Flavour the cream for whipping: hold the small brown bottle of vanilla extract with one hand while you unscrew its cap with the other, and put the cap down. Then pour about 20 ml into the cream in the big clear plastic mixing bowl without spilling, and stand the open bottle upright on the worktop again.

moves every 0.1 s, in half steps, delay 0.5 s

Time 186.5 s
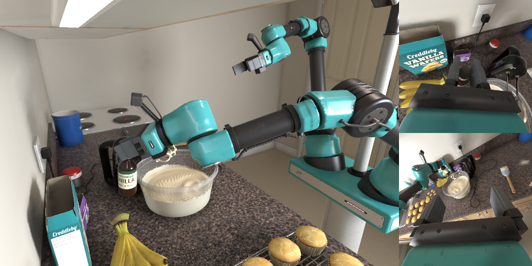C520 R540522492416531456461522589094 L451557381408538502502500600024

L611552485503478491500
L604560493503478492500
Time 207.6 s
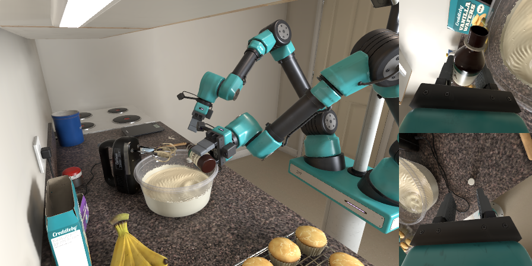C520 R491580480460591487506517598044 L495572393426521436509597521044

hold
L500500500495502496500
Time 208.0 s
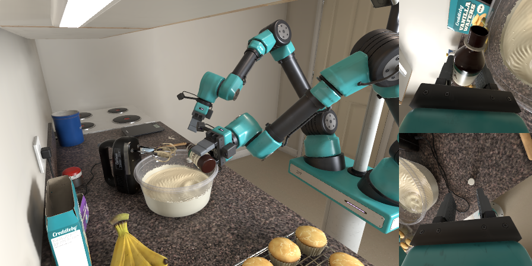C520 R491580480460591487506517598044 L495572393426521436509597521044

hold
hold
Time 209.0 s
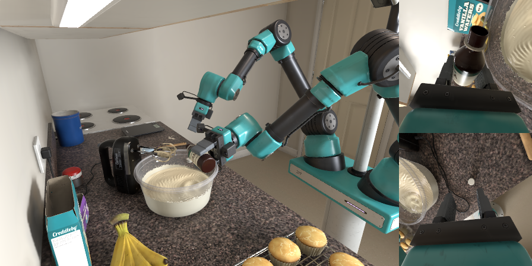C520 R491580480460591487506517598044 L495572393426521436513598517044

hold
hold
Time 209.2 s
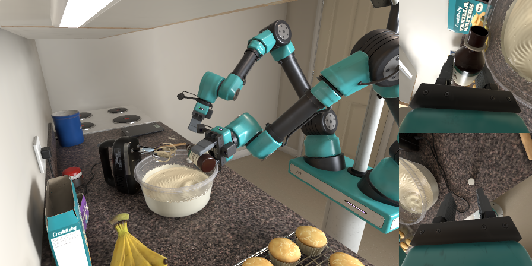C520 R491580480460591487506517598044 L495571393426521436515598514044

L500500500495502496500
L500500500490504492500
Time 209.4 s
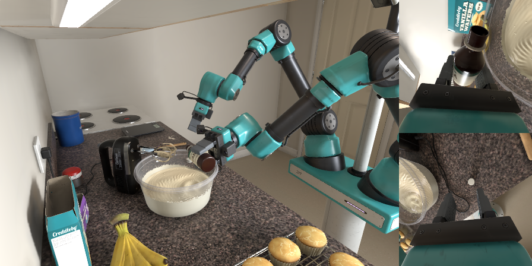C520 R491580480460591487506517598044 L495571393426521436517598512044

L500500500494502494500
hold
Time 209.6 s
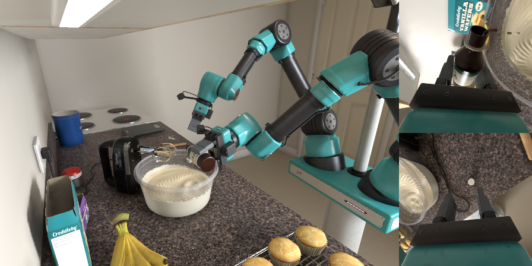C520 R491580480460591487506517598044 L495571393426521436516598512044

hold
hold
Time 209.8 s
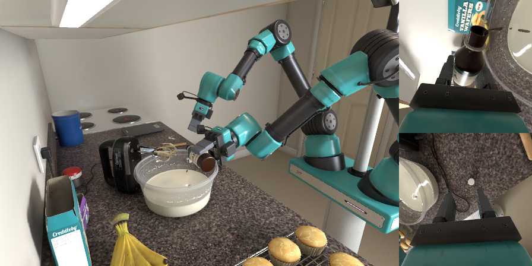C520 R491580480460591487506517598044 L495571393426521436517598512044

hold
hold
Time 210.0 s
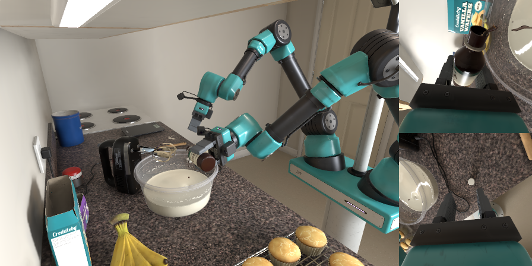C520 R491580480460591487506517598044 L495572393426520436520598508044

L500500500495502496500
L500500500490502492500
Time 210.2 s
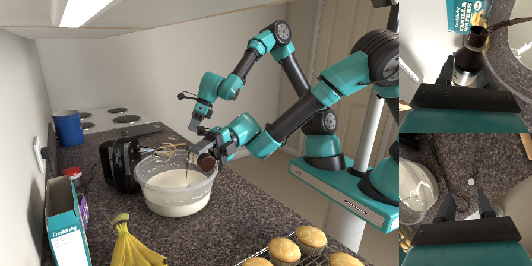C520 R491580480460591487506517598044 L495572393426521436521598508044

hold
hold
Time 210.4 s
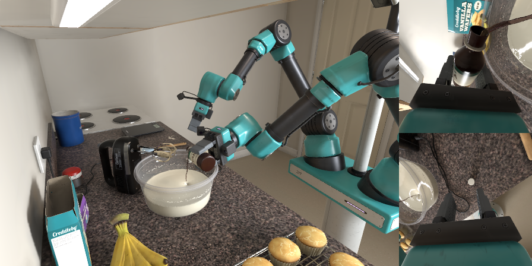C520 R491580480460591487506517598044 L495572393426521436521598508044

hold
hold
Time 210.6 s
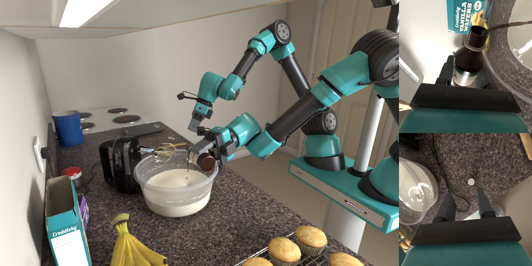C520 R491580480460591487506517598044 L495572393426521436521597508044

hold
hold
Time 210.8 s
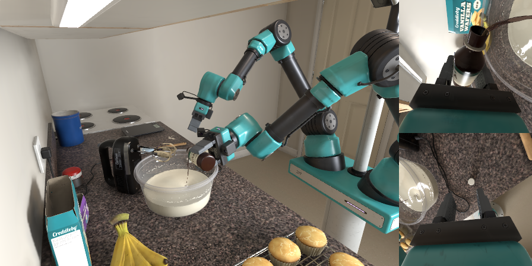C520 R491580480460591487506517598044 L495572393426521436524597504044

hold
hold
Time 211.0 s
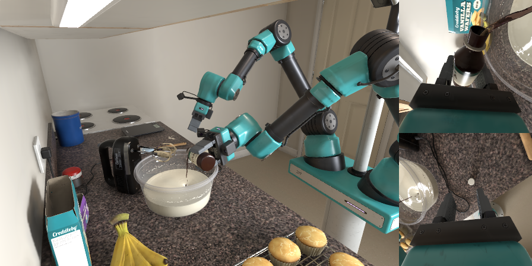C520 R491580480460591487506517598044 L495572393426521436524597504044

hold
hold
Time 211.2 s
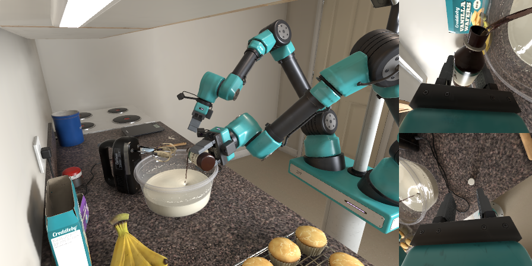C520 R491580480460591487506517598044 L495572393426521436524597504044

hold
hold
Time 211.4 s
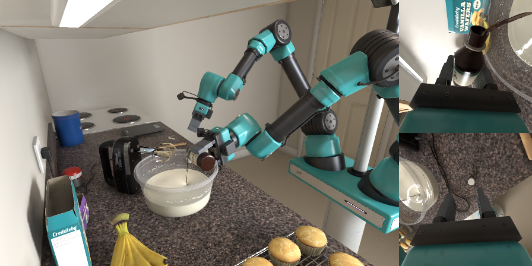C520 R491580480460591487506517598044 L495572393426521436524597504044

hold
hold
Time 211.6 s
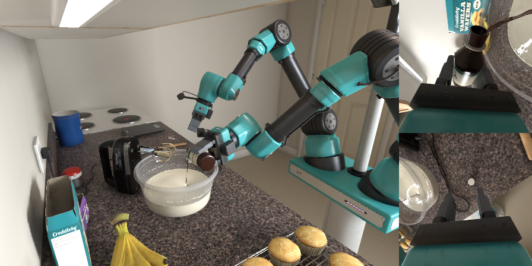C520 R491580480460591487506517598044 L495572393426521436524597504044

hold
hold
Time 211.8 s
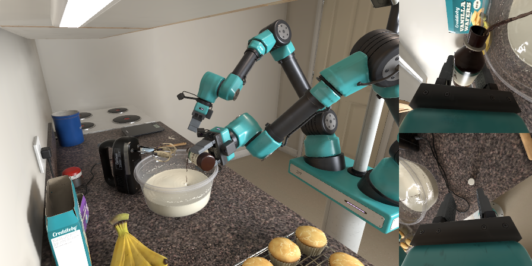C520 R491580480460591487506517598044 L495572393426521436524597504044

hold
hold
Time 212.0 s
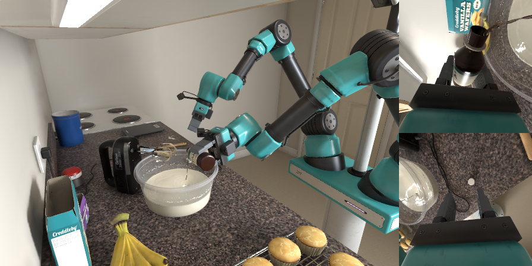C520 R491580480460591487506517598044 L495572393426521436524597504044

L502500501505500504500
L502500501511498510500
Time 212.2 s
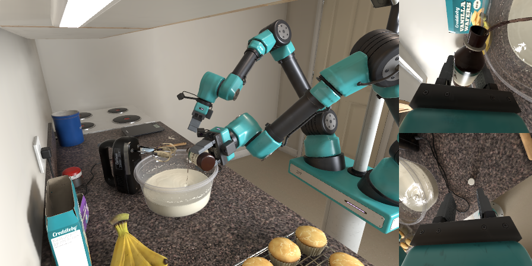C520 R491580480460591487506517598044 L495572393426521436524597504044

L501498498523494518500
L500500500533490528500
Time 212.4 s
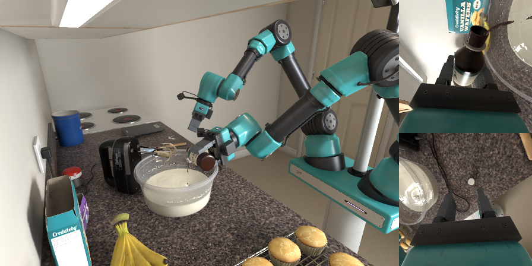C520 R491580480460591487506517598044 L495572393426521436524597504044

L500498500541488535500
L500500500546488539500
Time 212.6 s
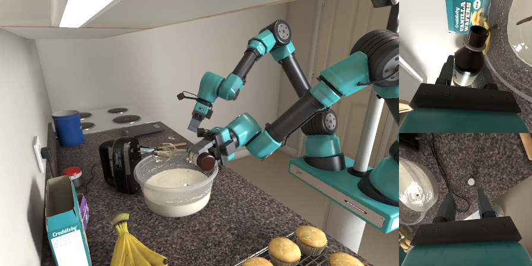C520 R491580480460591487506517598044 L495572393426521436524597504044

L501500496547486541500
L506502494547486541500
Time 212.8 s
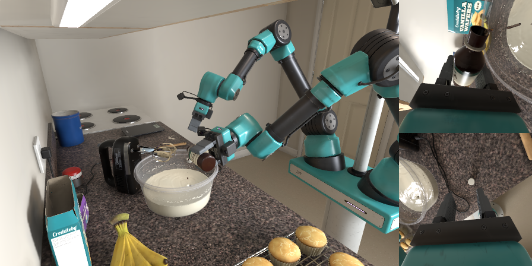C520 R491580480460591487506517598044 L495572393426521436519598510044

L514502484547486541500
L524504472549486542500
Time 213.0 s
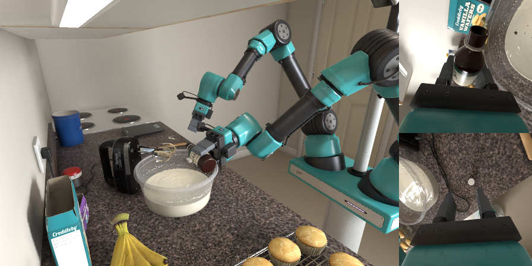C520 R491580480460591487506517598044 L495572393426521436506597524044

L534506463550486540500
L541508455548486540500
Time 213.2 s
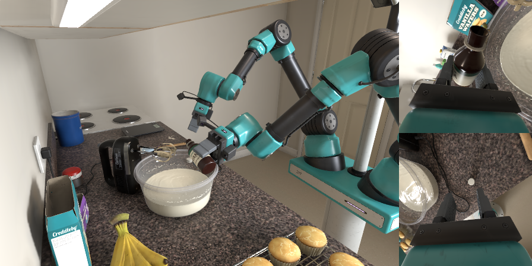C520 R491580480460591487506517598044 L495572393426521436490591541044

L543508449547486541500
L543514447547486541500
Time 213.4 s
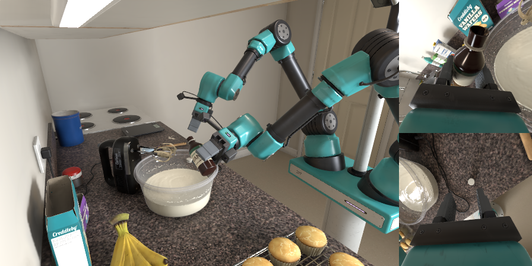C520 R491580480460591487506517598044 L496572392426520436474579555044

L541526453541488535500
L535542459533490528500
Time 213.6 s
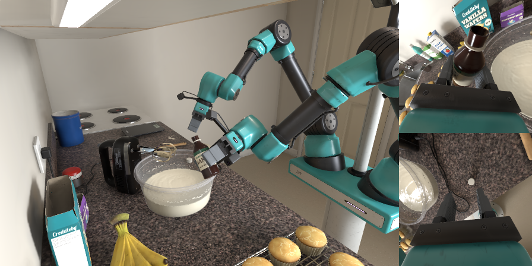C520 R491580480460591487506517598044 L499572388426521436460562567044

L527558469523494518500
L518572479513496511500
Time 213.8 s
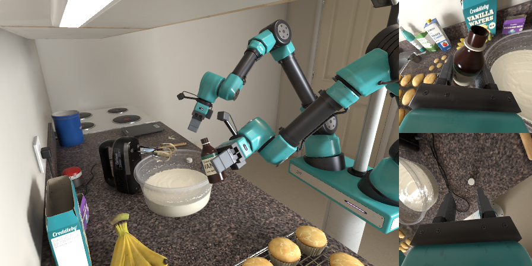C520 R491580480460591487506517598044 L504573383426521436448543574044

L510580489506498506500
L504582495
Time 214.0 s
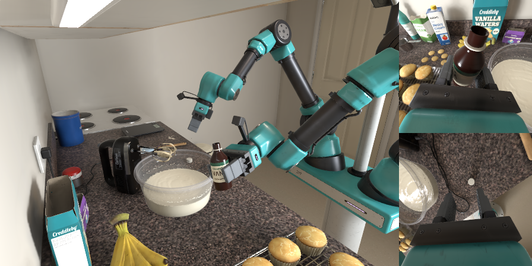C520 R491580480460591487506517598044 L508575377426520436440521577044

L501574498502500501500
L500558500
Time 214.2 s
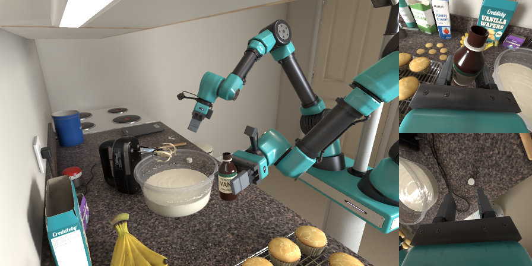C520 R491580480460591487506517598044 L512580373426521436436506576044

L500542500
L500526500
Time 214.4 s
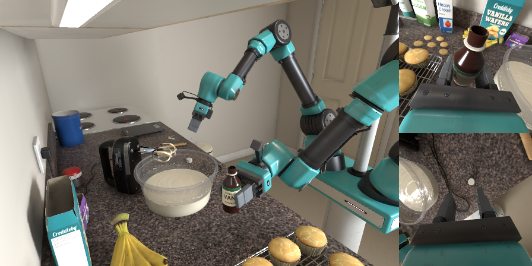C520 R491580480460591487506517598044 L514589371426521436435501576044

L500514500
L500506500
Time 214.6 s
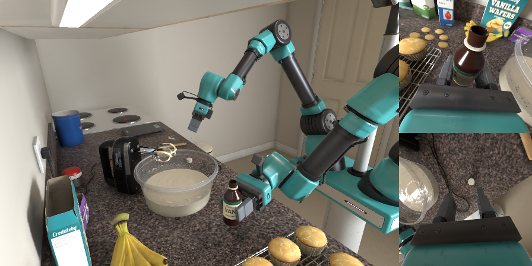C520 R491580480460591487506517598044 L514597371426521436435500576044

hold
hold
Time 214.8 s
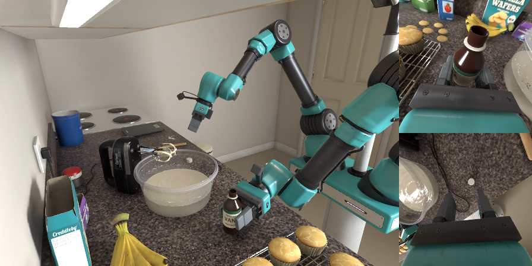C520 R491580480460591487506517598044 L514603371426521436435500576044

L500500500500500500526
hold
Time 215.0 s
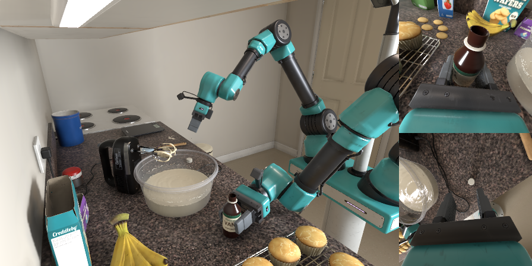C520 R491580480460591487506517598044 L514606371426521436435500576044

hold
hold
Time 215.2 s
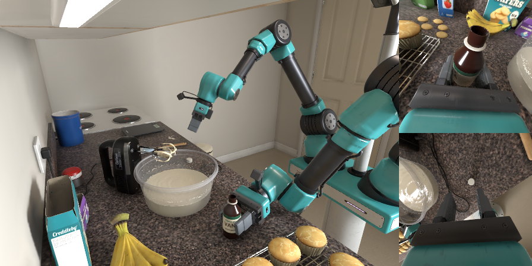C520 R491580480460591487506517598044 L514606371426521436435500576044

hold
hold
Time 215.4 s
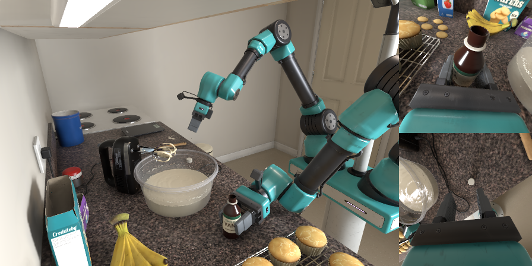C520 R491580480460591487506517598044 L514606371426521436435500576044

L503498503
L508496507
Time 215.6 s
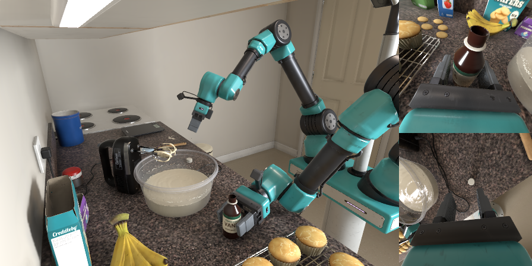C520 R491580480460591487506517598044 L514606371426521436435500576061

L516492514
L526486522
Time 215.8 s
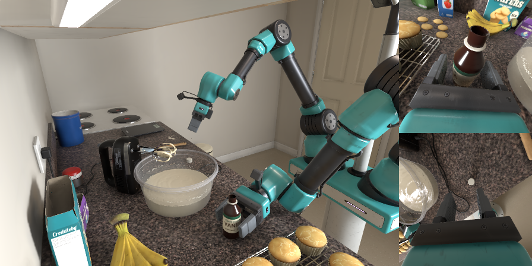C520 R491580480460591487506517598044 L514606371426521436435500576070

L536476531501500498500
L541464535503498497500
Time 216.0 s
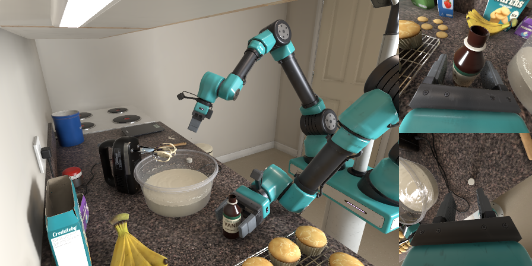C520 R491580480460591487506517598044 L514606371426521436435500576070

L543448536506498494500
L544432538510500489500
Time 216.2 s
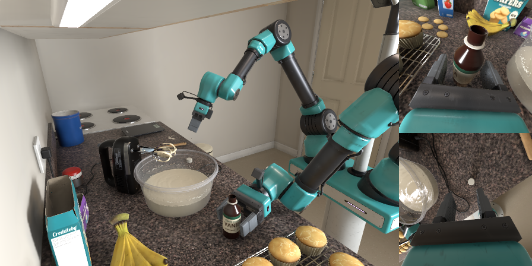C520 R491580480460591487506517598044 L515605372426521436435500576070

L541426535511500487500
L536428531511500487500
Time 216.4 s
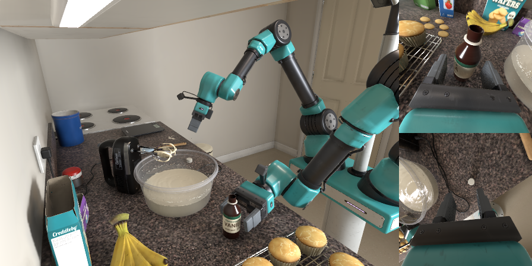C520 R491580480460591487506517598044 L519603375426521437435500576070

L526442522508500490500
L518460515506500494500
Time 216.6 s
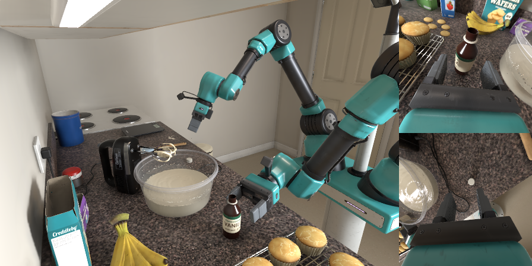C520 R491580480460591487506517598044 L523599379426523436435500576070

L509480510504500495500
L503492503
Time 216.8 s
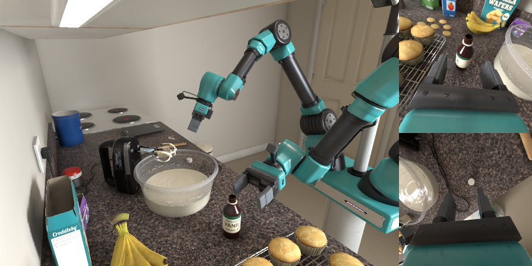C520 R491580480460591487506517598044 L528591383427529437435500576070

hold
hold
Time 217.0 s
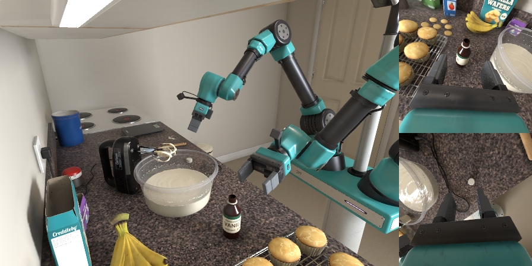C520 R491580480460591487506517598044 L531584386429534439435500576070

hold
L500500500
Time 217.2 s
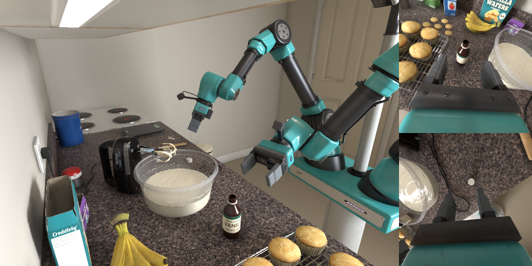C520 R491580480460591487506517598044 L533580387430537439435500576070

hold
hold
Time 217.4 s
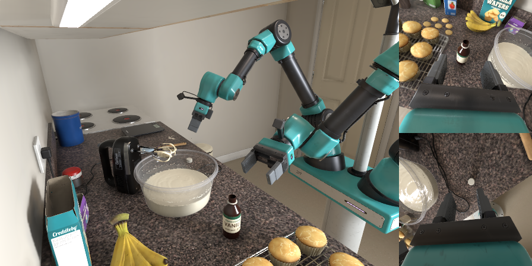C520 R491580480460591487506517598044 L533580388430538439435500576070

hold
hold
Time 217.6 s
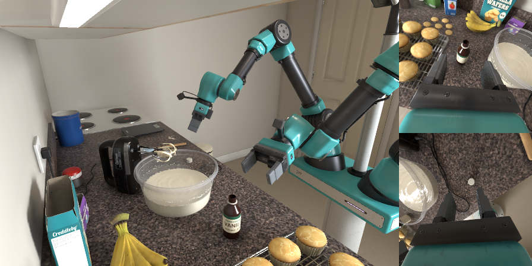C520 R491580480460591487506517598044 L533580388430538439435500576070

hold
hold
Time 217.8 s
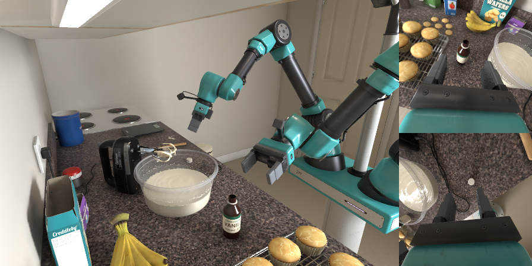C520 R491580480460591487506517598044 L533580388430538439435500576070

hold
hold
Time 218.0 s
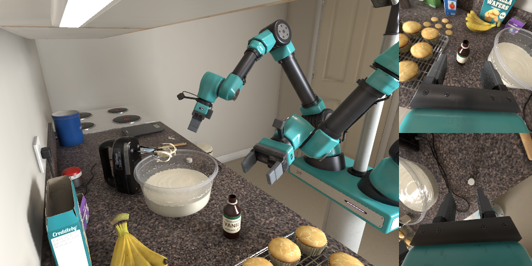C520 R491580480460591487506517598044 L533580388430538439435500576070

hold
hold
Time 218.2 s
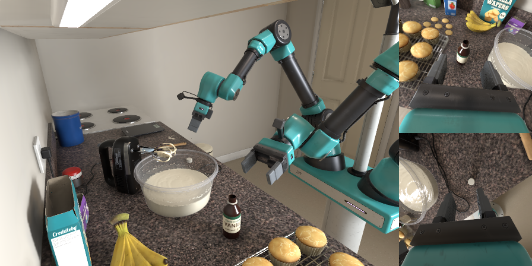C520 R491580480460591487506517598044 L533580388430538439435500576070

hold
hold
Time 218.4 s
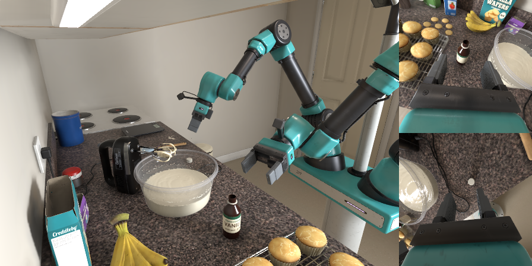C520 R491580480460591487506517598044 L533580388430538439435500576070

hold
hold
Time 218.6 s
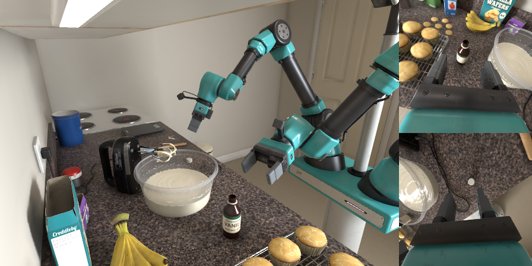C520 R491580480460591487506517598044 L533580388430538439435500576070

hold
hold
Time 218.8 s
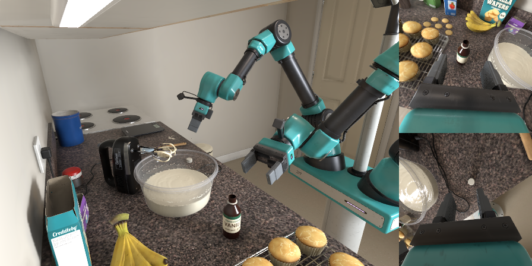C520 R491580480460591487506517598044 L533580388430538439435500576070

done
